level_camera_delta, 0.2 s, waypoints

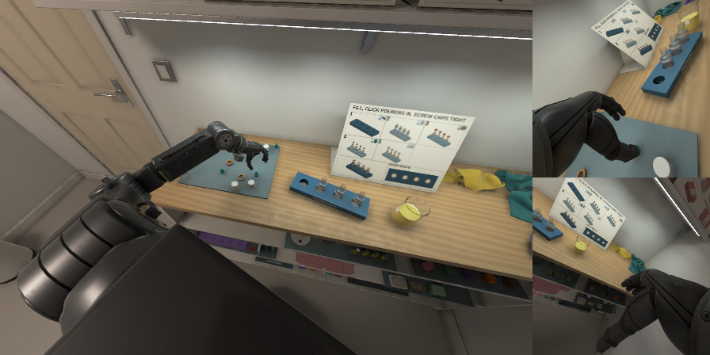R 540 300 -113, 0 100 0, 53 0 85, 81, tips 13 -10 103, 18 89 104, 3 90 105, -11 90 102, -24 88 86. L -32 508 470, 12 99 -5, -79 6 -61, 50, tips 13 -8 104, 20 -70 105, 5 -71 105, -8 -34 55, -18 -32 50. Base. Head 32 52. Camera 1473, 0 78 62, 100 0 0

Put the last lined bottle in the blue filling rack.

R500500500500500500500 L394518522496471500501t500500500i500500500m500499500r500500499l500500500 B500500500
